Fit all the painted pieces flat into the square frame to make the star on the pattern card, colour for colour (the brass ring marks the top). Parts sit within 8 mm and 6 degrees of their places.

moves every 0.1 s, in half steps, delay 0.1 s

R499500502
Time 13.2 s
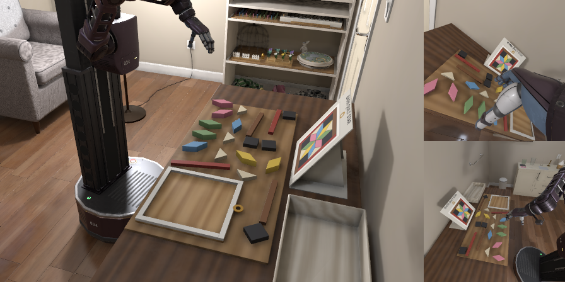C533 R497627610500600500589500454080t513490603i518589604m503590605r489590602l476588586e424570579

R499494502
R501482503e500482500
R501464503e502464501
R501450503e500452500
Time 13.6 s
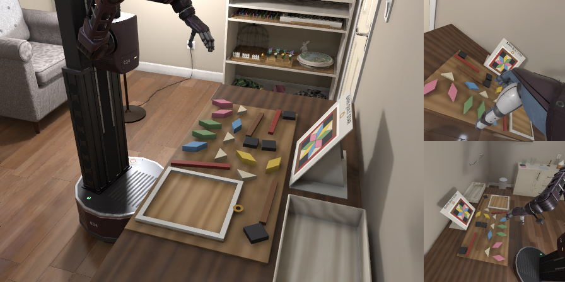C533 R498623610500600500589500454080t513490603i518589604m503590605r489590602l476588586e424566579

R498444504e497452501
R499446502e497454501
R499454502e500456500
R501458503e502456501
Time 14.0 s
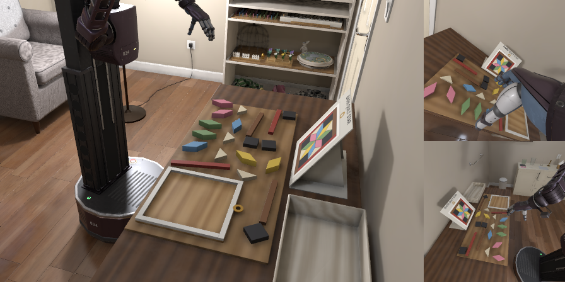C533 R497613610500600500589500454080t513490603i518589604m503590605r489590602l476588586e423557579

R500464504e503456499
R500476504e504466500
hold
hold
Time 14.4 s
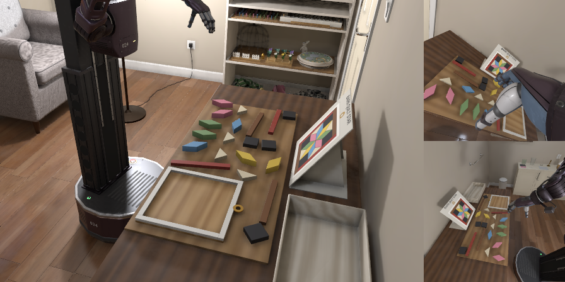C533 R497608611500600500589500454080t513490603i518589604m503590605r489590602l476588586e424550579

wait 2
R499498502
hold
Rr500499500
Ri501500500m501500500r500483501l501493503
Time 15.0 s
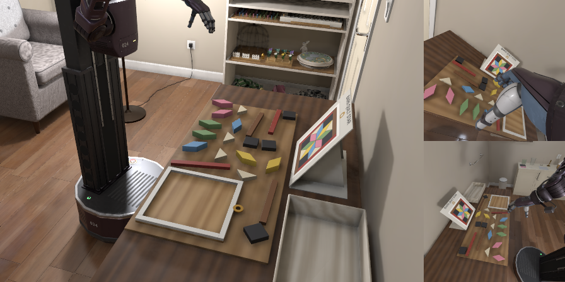C533 R497608610500600500589500454080t513490603i518589604m503590605r489590602l476588586e424551579

Ri502500500r501456489l503469505
Rm502500500r502447464l506449489
Rr502463455l505454465
Rr501487465l504476460
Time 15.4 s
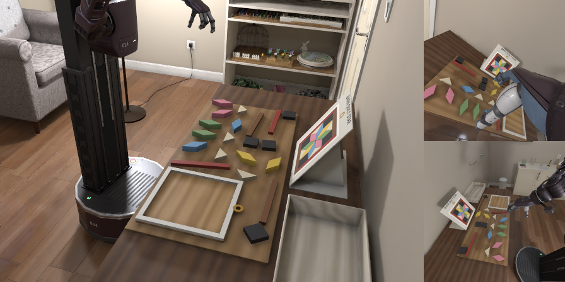C533 R497608610500600500589500454080t513490603i520589604m505590605r491535571l481537577e424551579

Rl501496475
Rr500500496l500501491
R501500503t500505501i500493501m500494500r500500498
R505510502t500512501i500485501m500488500
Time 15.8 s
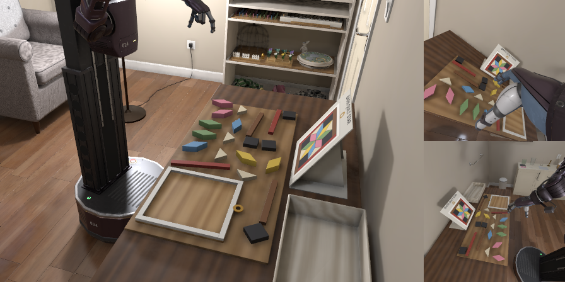C533 R497608610500600500589500454080t513490604i520587605m505588605r491534556l482533551e424551579

R514526504t500512501m500488500l500500499
R529556504500498500500t500512500i500489500m500488500
R546574505500494500500t500512500i500489500m500488500
R573558509500492500500t500512500i500495500m500488500
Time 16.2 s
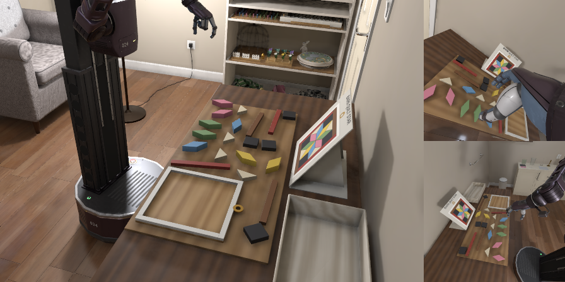C533 R503617611500600500590500456053t513506605i520571605m505573605r491534555l482533550e431555580

R594526510498492499500t500506500i500495500m500495500e574552512
R604506512498490499500t500504500i500497500m500496500e574554521
R603506510500490500500t500504500i500496500e568552529
R593530509501492498500t501518497i499490499m500490498r500500498l500500498
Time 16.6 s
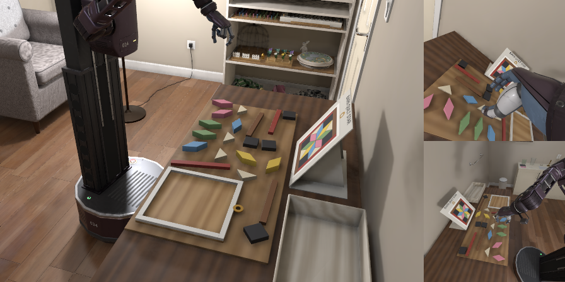C533 R523621612499600500592501462039t513513605i520565606m505565605r491534555l482533550e446565584

R577560509499494497500t500506499i500496499m500496499r501500500l501500500
R558584507499494497500t500497500i500502500m500501500r500500501l500500501
R541596506l500500501e542574504
R527604503
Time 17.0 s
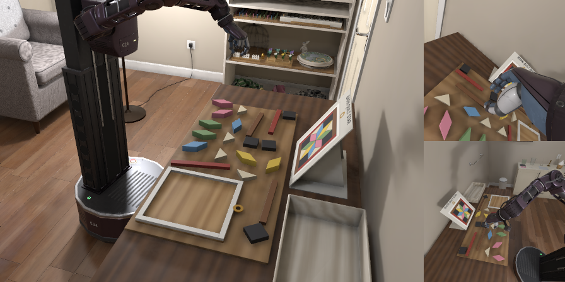C533 R536637614499600500594501465034t513517604i519563605m505563605r492534555l482533550e456579588

R521606503501498498500e530576496
R516604503e526578496
R514604504e523586497
R509606504499498497500e519590498
